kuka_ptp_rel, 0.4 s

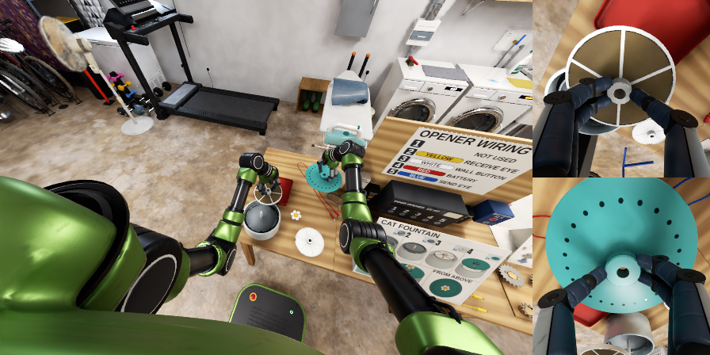R joints -8 40 59 28 -70 135, 739 -86 170, 0 0 -100, -64 -76 0, 33, tips 0 -25 144, 12 25 146, -12 26 146. L joints 0 12 103 32 -89 132, 562 161 163, -1 0 -100, 57 -82 -1, 19, tips 0 18 144, 12 -19 146, -12 -18 146. Torso joints 719. Base. Camera 107 23 896, 57 19 -80, 31 -95 0

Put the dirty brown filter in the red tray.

R: PTP_REL {A1 0.00, A2 -0.03, A3 0.08, A4 -0.01, A5 -0.03, A6 0.02}
R: GRIP(18.5)
L: PTP_REL {A1 -0.36, A2 9.72, A3 -21.76, A4 -0.67, A5 11.92, A6 -3.24}
L: GRIP(4.1)
L: SET_thumb({thumb_x 0.0, thumb_y -3.0, thumb_z -1.9})
L: SET_index({index_x 0.0, index_y 3.1, index_z -1.5})
L: SET_middle({middle_x 0.0, middle_y 2.6, middle_z -1.5})
